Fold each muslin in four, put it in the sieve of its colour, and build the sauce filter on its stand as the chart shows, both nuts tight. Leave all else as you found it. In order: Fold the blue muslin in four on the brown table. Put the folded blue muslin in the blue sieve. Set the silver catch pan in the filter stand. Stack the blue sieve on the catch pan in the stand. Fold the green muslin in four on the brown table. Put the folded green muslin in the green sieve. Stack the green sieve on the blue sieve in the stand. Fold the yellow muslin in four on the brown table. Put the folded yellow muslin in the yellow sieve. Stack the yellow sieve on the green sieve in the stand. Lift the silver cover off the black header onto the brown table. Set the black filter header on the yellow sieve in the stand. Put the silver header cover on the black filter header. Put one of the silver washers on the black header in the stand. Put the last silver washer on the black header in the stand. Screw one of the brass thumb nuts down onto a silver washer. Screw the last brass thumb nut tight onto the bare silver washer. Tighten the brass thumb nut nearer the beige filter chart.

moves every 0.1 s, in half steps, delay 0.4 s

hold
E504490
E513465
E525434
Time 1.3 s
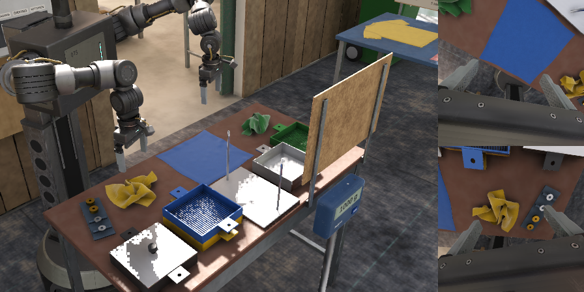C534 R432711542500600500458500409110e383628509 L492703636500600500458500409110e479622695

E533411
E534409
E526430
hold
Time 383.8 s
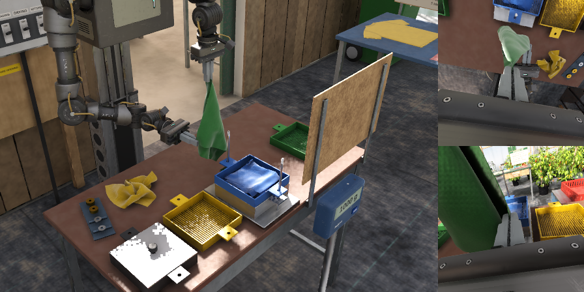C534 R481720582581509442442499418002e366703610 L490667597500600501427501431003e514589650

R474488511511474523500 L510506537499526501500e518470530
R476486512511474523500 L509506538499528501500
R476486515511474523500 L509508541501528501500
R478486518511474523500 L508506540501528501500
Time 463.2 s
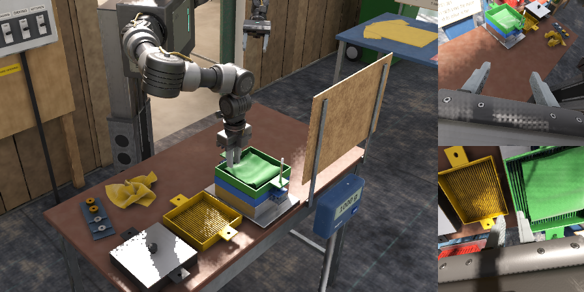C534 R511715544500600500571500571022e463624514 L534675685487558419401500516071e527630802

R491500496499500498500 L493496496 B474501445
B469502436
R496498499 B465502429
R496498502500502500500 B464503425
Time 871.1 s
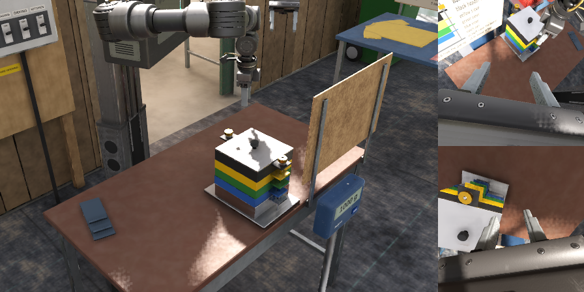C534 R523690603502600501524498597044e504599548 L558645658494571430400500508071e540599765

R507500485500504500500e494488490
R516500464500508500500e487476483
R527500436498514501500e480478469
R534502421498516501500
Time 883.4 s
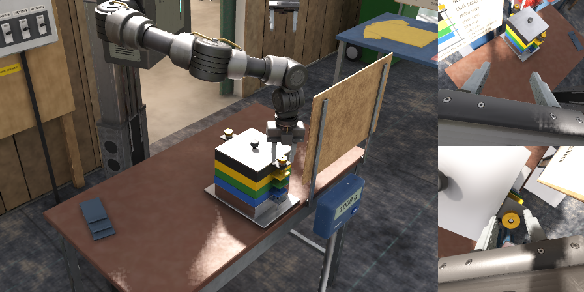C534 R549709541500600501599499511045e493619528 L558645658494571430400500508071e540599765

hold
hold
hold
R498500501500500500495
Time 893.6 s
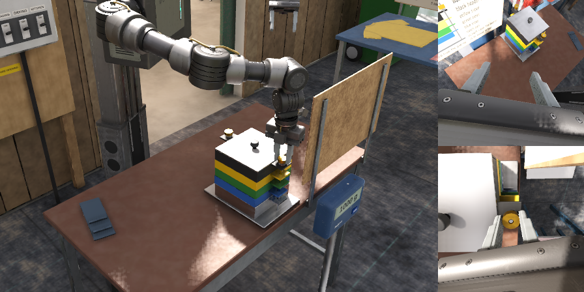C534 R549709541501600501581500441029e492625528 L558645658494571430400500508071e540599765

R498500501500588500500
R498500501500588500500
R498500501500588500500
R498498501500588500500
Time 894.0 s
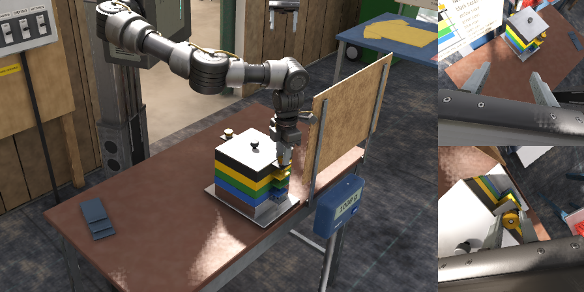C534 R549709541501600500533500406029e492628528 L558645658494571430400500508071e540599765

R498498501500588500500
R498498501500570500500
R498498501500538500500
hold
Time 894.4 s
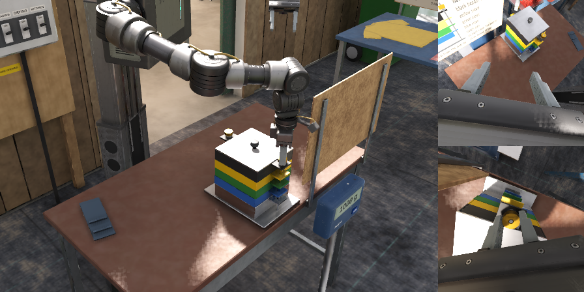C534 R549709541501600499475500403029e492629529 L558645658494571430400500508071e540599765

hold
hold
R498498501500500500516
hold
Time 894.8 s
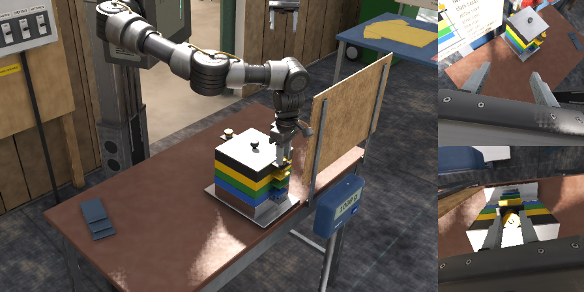C534 R549709541500600499439500421029e492629529 L558645658494571430400500508071e540599765

hold
R500500500
hold
hold
hold
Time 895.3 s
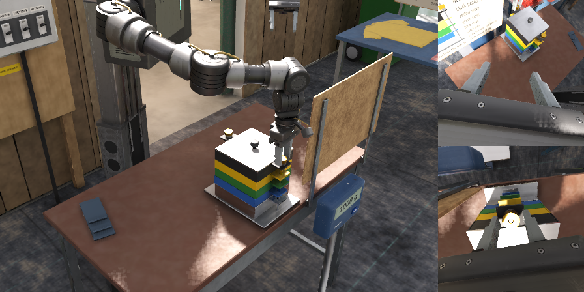C534 R549709541500600499439500421045e492629529 L558645658494571430400500508071e540599765

hold
R498498501500492500500
R500498500500450500500
R500500500500404500500
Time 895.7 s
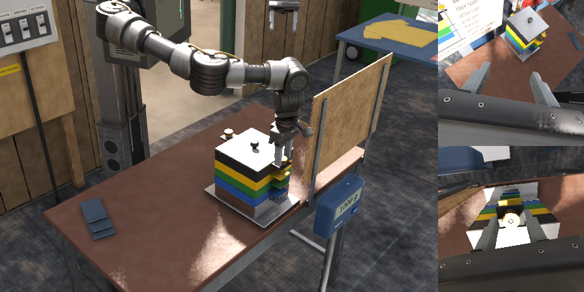C534 R549709541500600499439500421045e492629529 L558645658494571430400500508071e540599765

R500500500499376498500
R500500500499370498500
R501498497500368500500
R500500500500368500500
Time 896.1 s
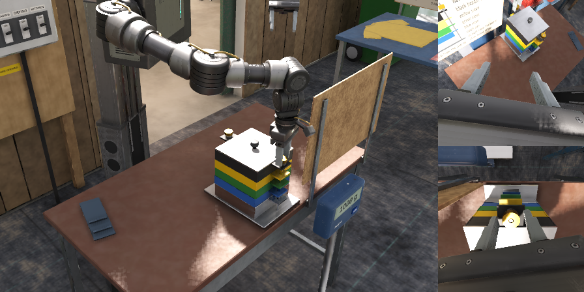C534 R549709541501600499457500410045e492628529 L558645658494571430400500508071e540599765

R498500501500370500500
R500500500499368498500
R500500500500368500500
R500500500500368500500
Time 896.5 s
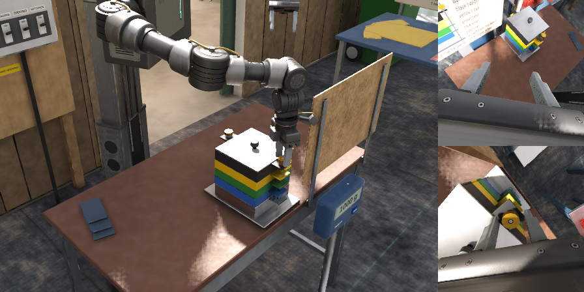C534 R549709540501600500543500410045e492625528 L558645658494571430400500508071e540599765

R498498501500368500500
R498498501499368498500
R500498500499368498500
R500500500500376500500
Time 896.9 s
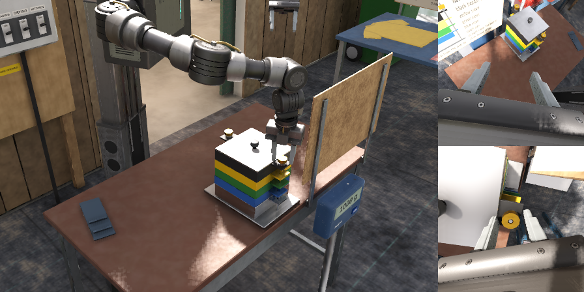C534 R549709541501600502597500477045e492622528 L558645658494571430400500508071e540599765

R498500501500416500500
hold
R500500500
hold
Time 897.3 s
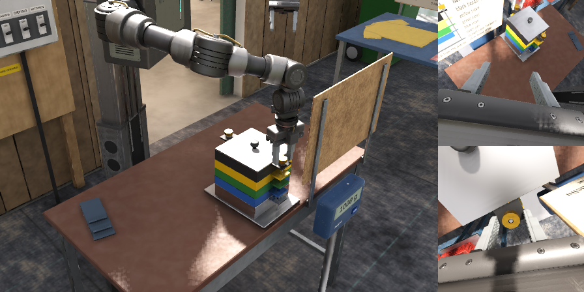C534 R549709541500600502579499561045e493617529 L558645658494571430400500508071e540599765

hold
hold
R500500500500500500495
hold
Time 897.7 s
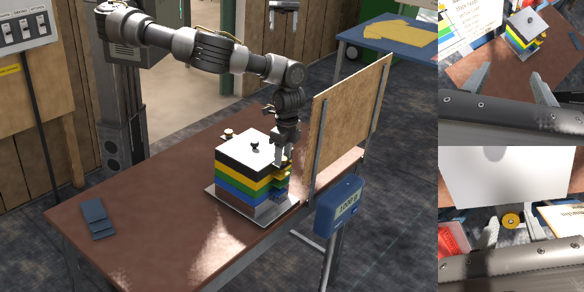C534 R549709541500600502561499579045e494616530 L558645658494571430400500508071e540599765

hold
R500498500500500500495
hold
R500498500500500500495
hold
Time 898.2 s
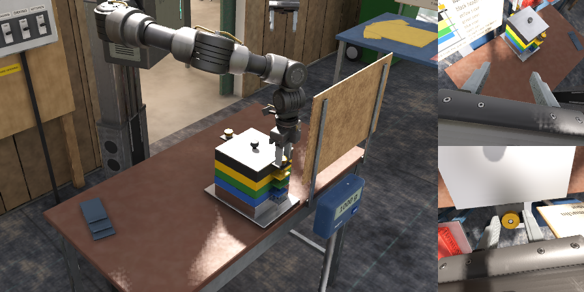C534 R549709541500600502561499579040e494616530 L558645658494571430400500508071e540599765

R500500500500500500495
hold
R500500500502500499495
hold
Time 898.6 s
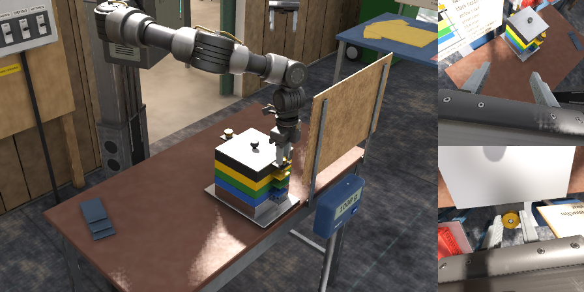C534 R549709541499600502561499579030e494616530 L558645658494571430400500508071e540599765

hold
R500500500500500500500
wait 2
R500500500500506500500
R501500502500534500500
R501500502500564500500
R500500500500584500500
R500500500500588500500
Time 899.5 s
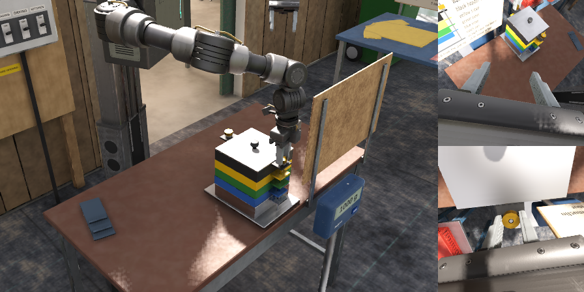C534 R549709541499600502561499579029e494616530 L558645658494571430400500508071e540599765

R500500500500588500500
R500500500500588500500
R500500500500586500500
R500500500500586500500
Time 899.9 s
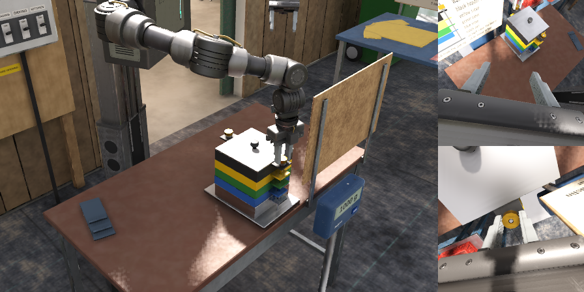C534 R549709541500600502588499547029e493618529 L558645658494571430400500508071e540599765

R500500500500588500500
R500500500500588500500
R500500500500588500500
R500500500502588499500
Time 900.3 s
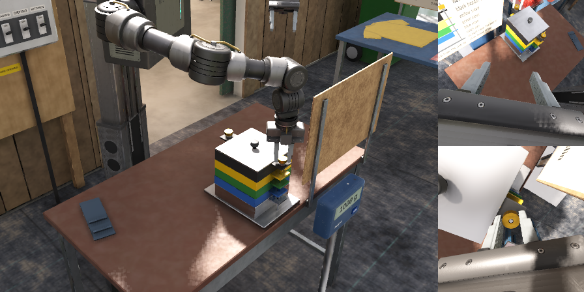C534 R549709541501600501599499489029e492622528 L558645658494571430400500508071e540599765

R500500500502588499500
R500500500501588502500
R500500500501588502500
R500500500500588500500
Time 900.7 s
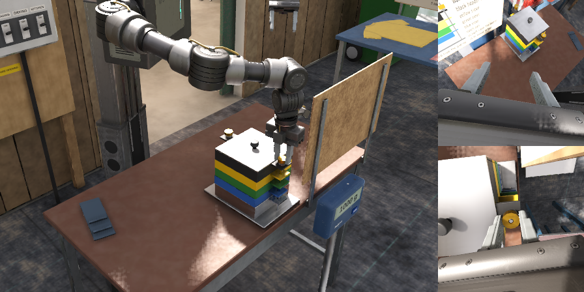C534 R549709541501600500576499435029e492625528 L558645658494571430400500508071e540599765

R500500500500588500500
R500500500500586500500
R500500500500586500500
R498500501500588500500
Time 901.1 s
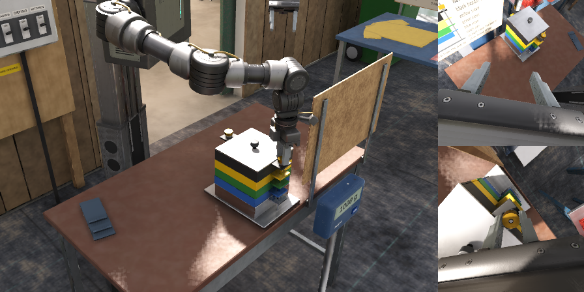C534 R549709541501600500526499403029e492628528 L558645658494571430400500508071e540599765

R498500501500582500500
R498500501500556500500
hold
hold
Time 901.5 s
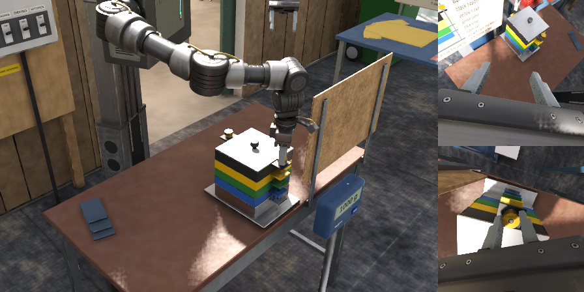C534 R549709541501600499468499405029e492629529 L558645658494571430400500508071e540599765

R498500501500500500500
hold
R500500500500500500516
hold
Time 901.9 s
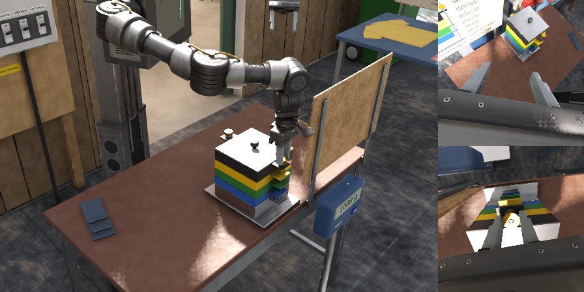C534 R549709541500600499439499421029e492629529 L558645658494571430400500508071e540599765

hold
hold
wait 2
R500498500500474500500
R500498500500426500500
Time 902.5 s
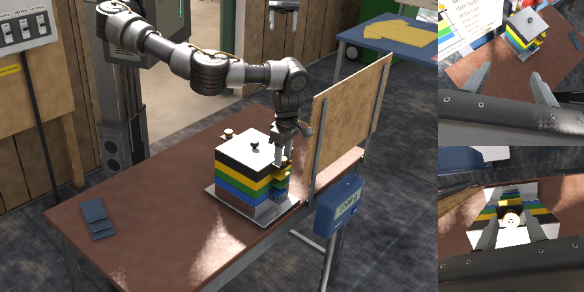C534 R549709541500600499439499421045e492629529 L558645658494571430400500508071e540599765

R500498500500386500500
R498500501499370498500
R500500500499368498500
R499500498500368500500
R500500500500368500500
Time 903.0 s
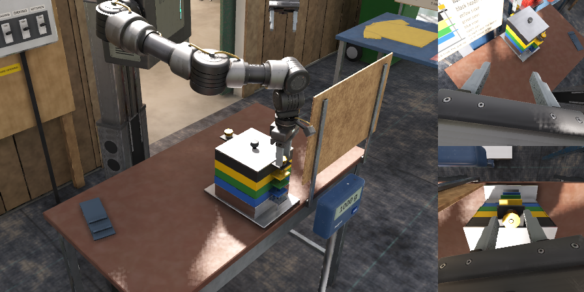C534 R549709541501600499457499410045e492628529 L558645658494571430400500508071e540599765

R500500500500368500500
R500500500500370500500
R501500502500368500500
R498498501499368498500
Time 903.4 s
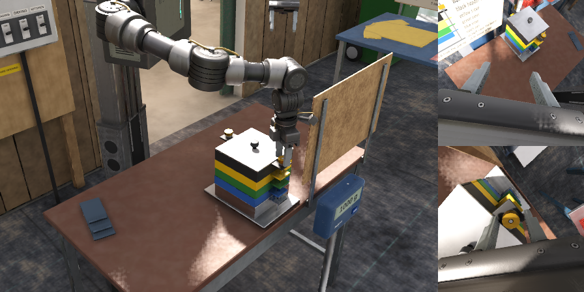C534 R549709541502600500543499410045e492625528 L558645658494571430400500508071e540599765

R498498501501368497500
R498498501502368499500
R500500500500368500500
R500500500499396498500
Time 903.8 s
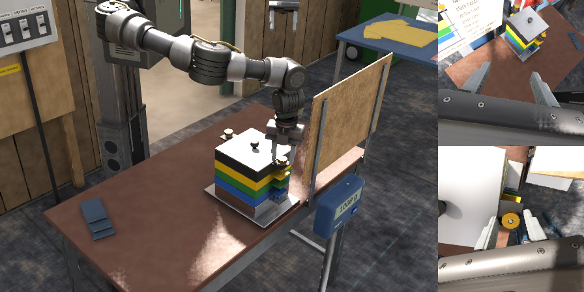C534 R549709541501600501597499477045e493621528 L558645658494571430400500508071e540599765

R500500500500444500500
R500500500500482500500
hold
hold
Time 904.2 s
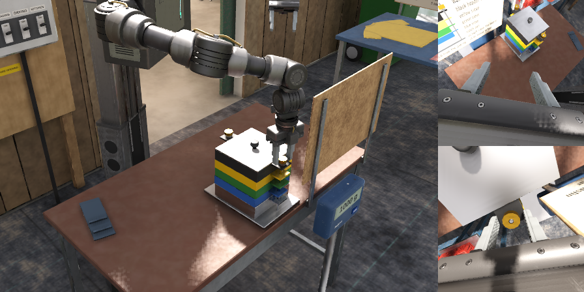C534 R549709541500600502578499562045e494617529 L558645658494571430400500508071e540599765

hold
R500498500500500500495
hold
hold
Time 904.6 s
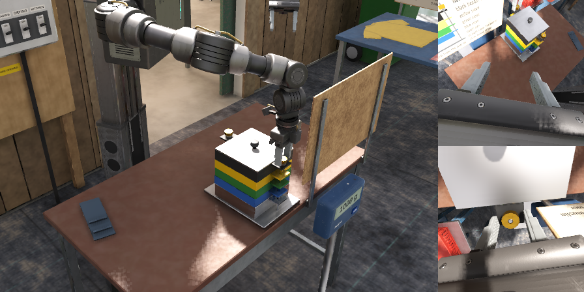C534 R549709541499600502560499580045e494616530 L558645658494571430400500508071e540599765

hold
R498500501500500500495
hold
R499500498500500500495
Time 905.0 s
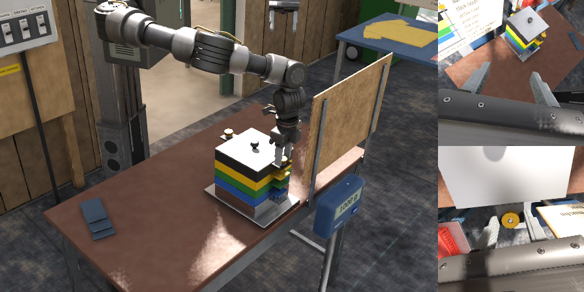C534 R549709541499600502560499580040e494616530 L558645658494571430400500508071e540599765

hold
R500500500500500500495
hold
R500500500500500500495
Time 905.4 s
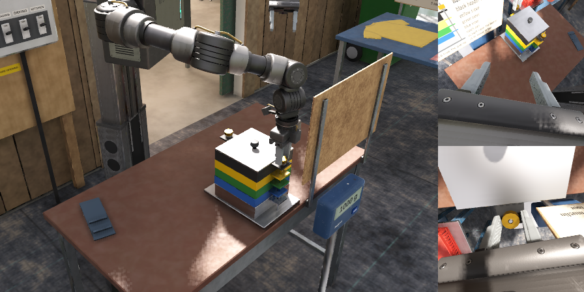C534 R549709541499600502560499580030e494616530 L558645658494571430400500508071e540599765

hold
hold
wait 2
R500500500500518500500
R501500502500550500500
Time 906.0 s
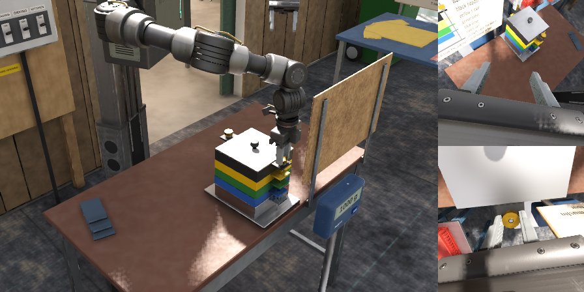C534 R549709541499600502560499580029e494616530 L558645658494571430400500508071e540599765

R501500502500578500500
R498500501500588500500
R498500501500588500500
R498500501500586500500
R500500500500586500500
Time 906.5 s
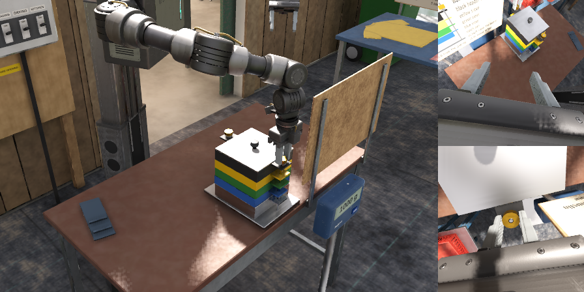C534 R549709541500600502576499565029e494617529 L558645658494571430400500508071e540599765

R500500500500588500500
R500500500501590502500
R500500500501588502500
R500500500500586500500
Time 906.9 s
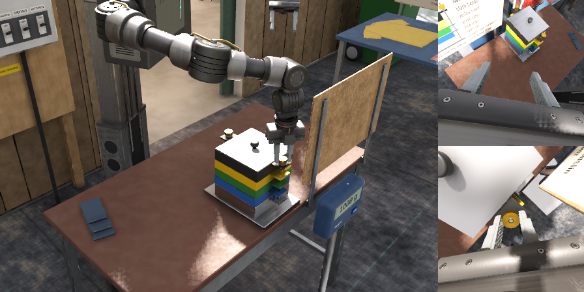C534 R549709541501600502599499512029e492620528 L558645658494571430400500508071e540599765

R500500500500586500500
R500500500500588500500
R500500500500588500500
R500500500500588500500
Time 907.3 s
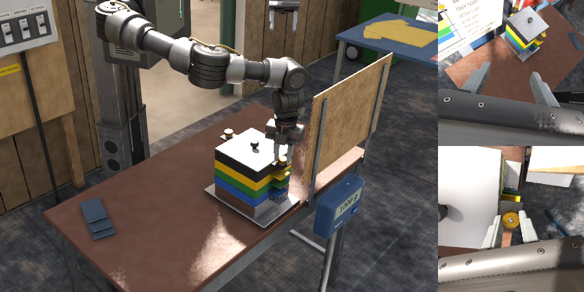C534 R549709541501600501588499453029e492624528 L558645658494571430400500508071e540599765

R500500500500586500500
R500500500500588500500
R500500500500588500500
R498500501500588500500
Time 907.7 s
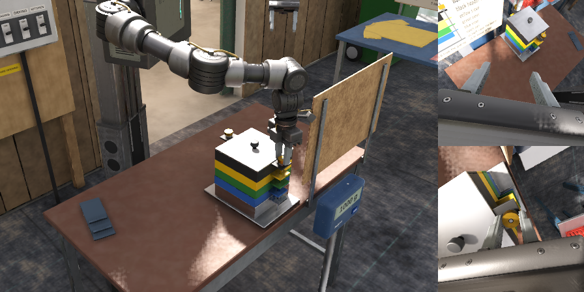C534 R549709541502600500547499412029e491627528 L558645658494571430400500508071e540599765

R498500501500586500500
R498500501500588500500
R498500501500570500500
R498500501500538500500
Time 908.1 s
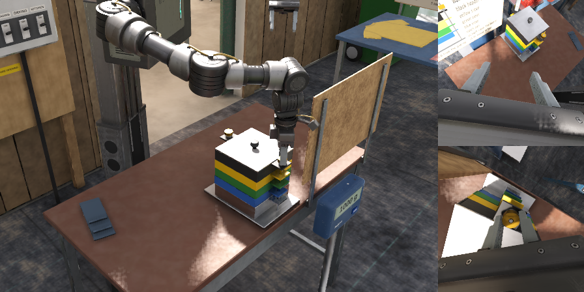C534 R549709541501600499489499401029e491630528 L558645658494571430400500508071e540599765

hold
hold
hold
R500500500500500500516
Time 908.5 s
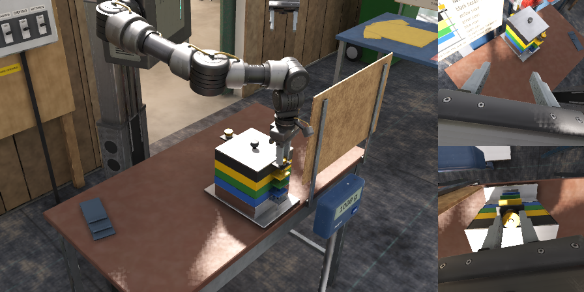C534 R549709541501600498441499419029e492629529 L558645658494571430400500508071e540599765

hold
hold
hold
hold
hold
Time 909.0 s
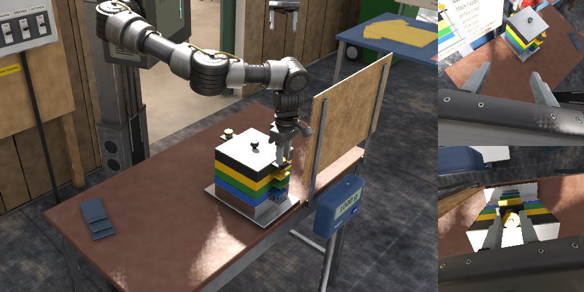C534 R549709541501600498439499421029e492629529 L558645658494571430400500508071e540599765

hold
R498498501502500499500
R498498501503500501500e502490499
R498500501504500500500e503486497
R500500500503500501500
hold
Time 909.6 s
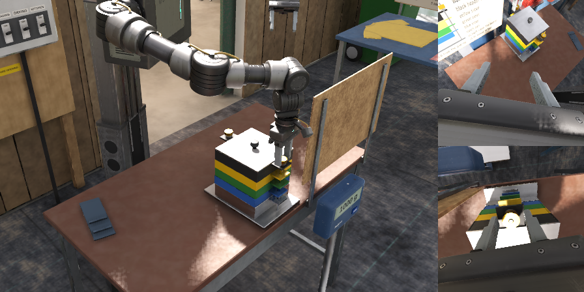C534 R549709541501600498439499421045e492629529 L558645658494571430400500508071e540599765

hold
hold
R500500500500492500500
R500500500500450500500
